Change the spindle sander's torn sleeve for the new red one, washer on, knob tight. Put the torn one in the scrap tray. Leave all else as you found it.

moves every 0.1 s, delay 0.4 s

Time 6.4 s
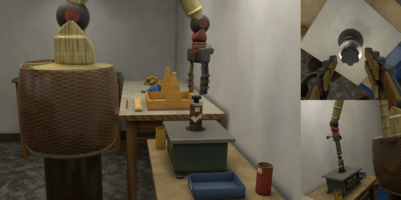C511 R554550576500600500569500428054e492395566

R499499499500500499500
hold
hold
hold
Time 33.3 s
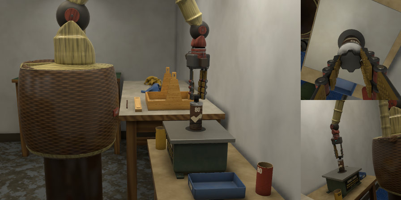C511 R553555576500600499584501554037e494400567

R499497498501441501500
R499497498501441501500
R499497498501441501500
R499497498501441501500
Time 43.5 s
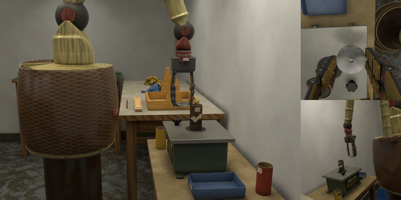C511 R534559553500600500400500494056e488394554

R497527500
R499517500
R499512500
R500506499
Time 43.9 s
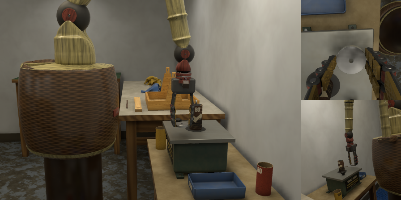C511 R534581552499600500400499494056e501410553

hold
hold
hold
R498498500500500500516
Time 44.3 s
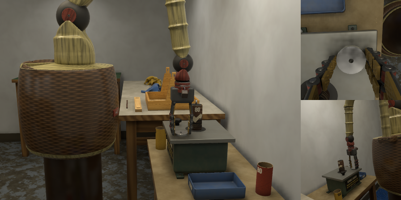C511 R534588553500600500400500494056e506418553

hold
hold
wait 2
R499496499
R499487499
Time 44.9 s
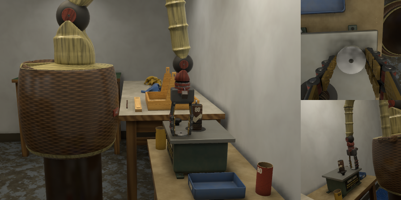C511 R534589553500600500400500494056e507418553

R499476499
R499460499
R499449500
R499442500
R500442501
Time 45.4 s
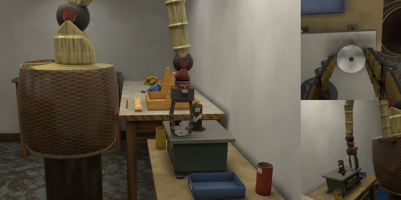C511 R534586553500600500400500494061e506417553

R505446507
R513454516
R523472529
R531489539
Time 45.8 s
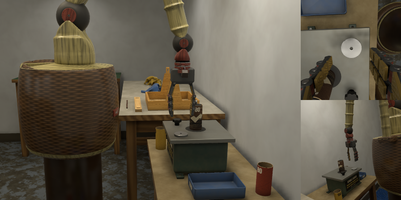C511 R534565553501600500400501494072e495402554

R534501544
R532505541
R520516528
R509527514
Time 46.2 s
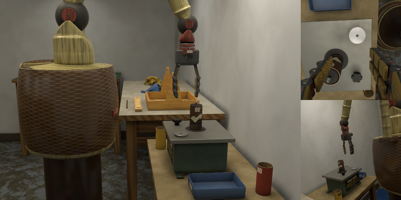C511 R541550561501600499400501494072e485391557

R501535504
R499536500
R498531499
R499523499501500499477
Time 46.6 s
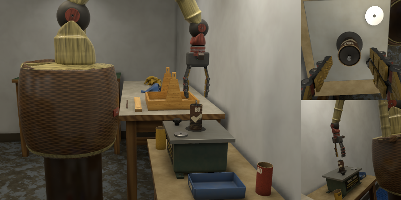C511 R552555576499600499400499494072e493397566

R499512499
hold
hold
hold
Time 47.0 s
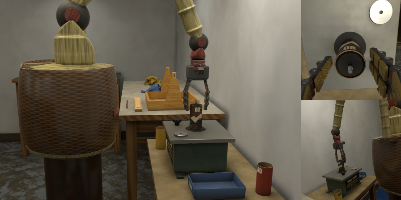C511 R553569576500600500400500494072e502407568

hold
hold
hold
hold
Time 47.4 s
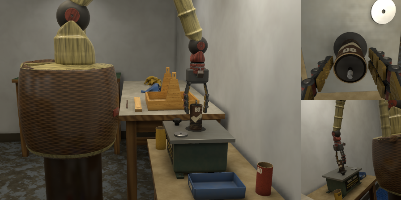C511 R553571576500600500400500494065e503409568

R498499499500500500495
hold
hold
R498488500
R498476500
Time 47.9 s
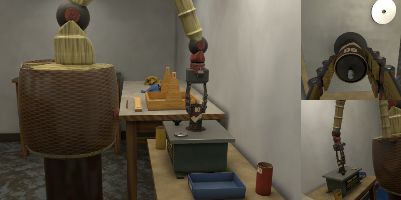C511 R553571576500600500400501494054e503409568

R498462499
R498455499
R498451499
R498451500
R499452499
R499453497
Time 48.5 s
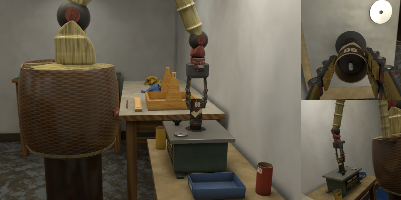C511 R553563576500600500400500494053e499404567

R501462483
R505473467
R507488452
R509498445
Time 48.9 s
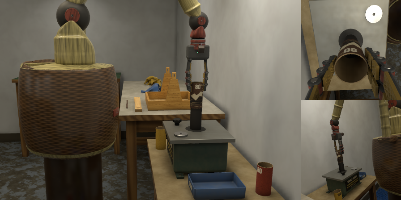C511 R553544576501600500400501494053e488392566

R509507444
R508512445
R507517447
R507521448
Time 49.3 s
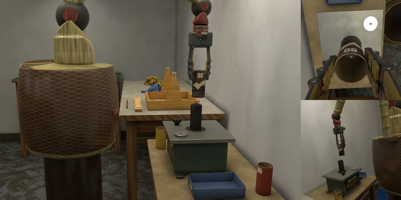C511 R554532565500600501400500494053e483386559

R507523448
R506525448
R506529452
R505536458
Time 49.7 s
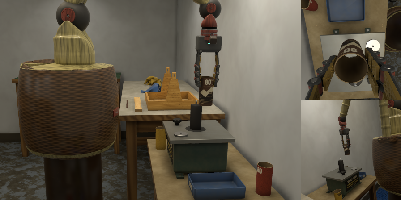C511 R558537542500600501400500494053e487390549

R504544468
R502550479
R500552489
R499550497
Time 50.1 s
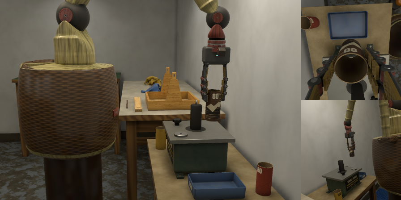C511 R561548522500600501400500494053e495398537

R499539500
R499526501
R499512500
hold
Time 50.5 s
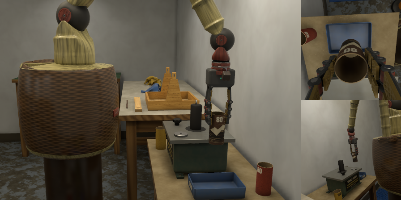C511 R562568512499600501400499494053e505412530

hold
hold
R499508500
R499519500
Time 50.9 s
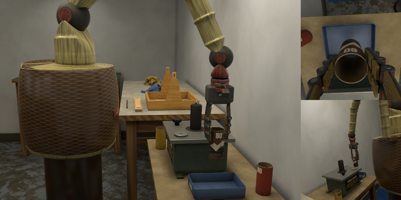C511 R562580512500600500400500494053e509421528

R499534500
R499543500
R499549500
R499547500
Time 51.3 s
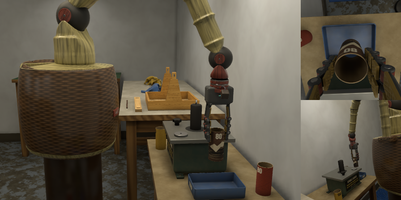C511 R562581511500600500400500494053e510422528

R499537500
R498526500
R498516500
R498511500
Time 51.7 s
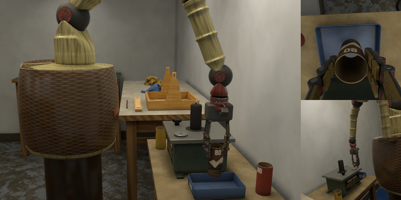C511 R562599512499600500400499494053e516436526

R499505500
hold
R499500500
hold
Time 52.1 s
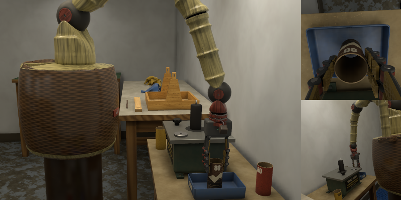C511 R562612512500600500400500494053e519447525

R499498500
hold
hold
hold
R499499500500500500518
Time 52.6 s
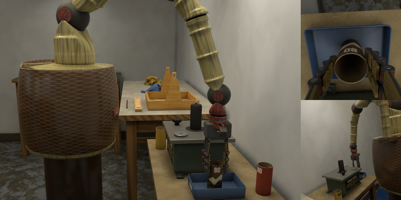C511 R562613512500600500400500494053e519448525

R499500500
hold
hold
hold
R499496500
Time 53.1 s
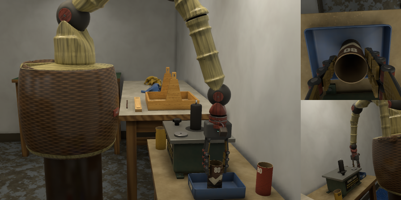C511 R562613512500600500400500494053e519448525

R499488500
R499477500
R499462499
R499451499
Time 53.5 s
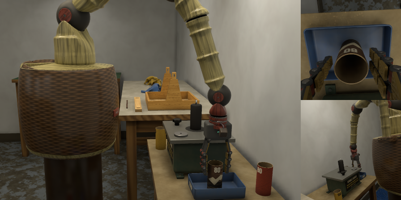C511 R562613512500600500400500494072e520449525

R499444500
R500443500
R506444500
R514448499
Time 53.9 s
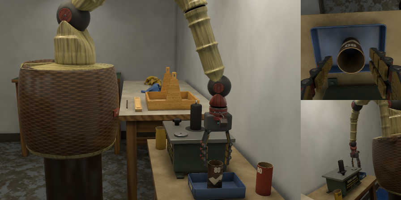C511 R562603512501600500400501494072e517441526

R530461498
R544476498
R554490498
R557497497
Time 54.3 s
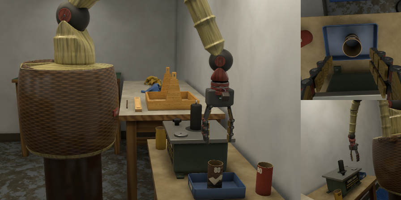C511 R564580512501600499400501494072e510423528

R555500497
R553502498
R546513498
R537529498
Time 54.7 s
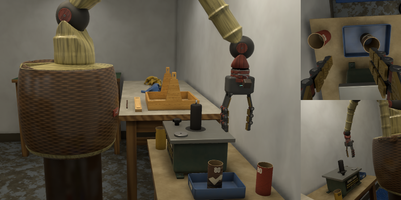C511 R582572511500600500400500494072e513423530

R521542499
R508545499
R499537499
R497525499
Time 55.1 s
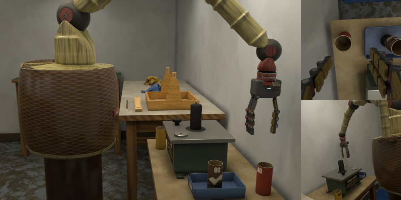C511 R604576510499600500400499494072e523437530

R498511499
hold
hold
hold
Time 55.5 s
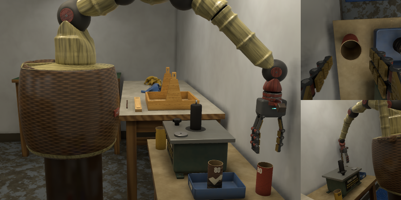C511 R608593510499600500400499494072e528455529

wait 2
R498507499
R498515499
R498524500
R500525499
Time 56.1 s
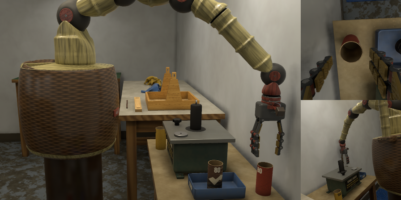C511 R608595509500600500400500494072e528458529

R498528500
R498526500
R498522500
R498516499
